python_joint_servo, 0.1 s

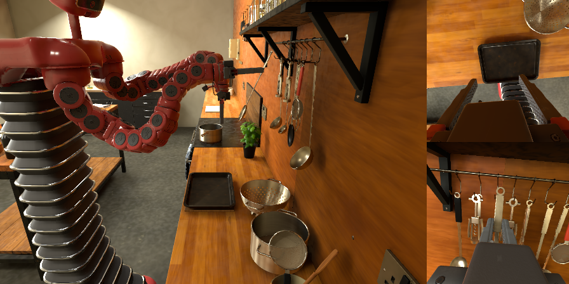R joints -24 18 27 27 26 -23 22, 788 -90 642, 99 9 5, 9 -100 1, 15. L joints 48 38 -30 4 22 -39 20, 655 169 387, 0 0 -100, 0 -100 0, 80. Torso joints 879. Camera 624 -1074 717, -1 94 -34, 100 1 -1
right.servo_j([-0.424, 0.322, 0.475, 0.469, 0.457, -0.405, 0.390])
right.gripper.move(0.015)
left.servo_j([0.838, 0.658, -0.515, 0.075, 0.389, -0.684, 0.343])
left.gripper.move(0.080)
torso.move(0.879)

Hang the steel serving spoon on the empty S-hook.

right.servo_j([-0.483, 0.331, 0.470, 0.441, 0.432, -0.386, 0.340])
right.gripper.move(0.000)
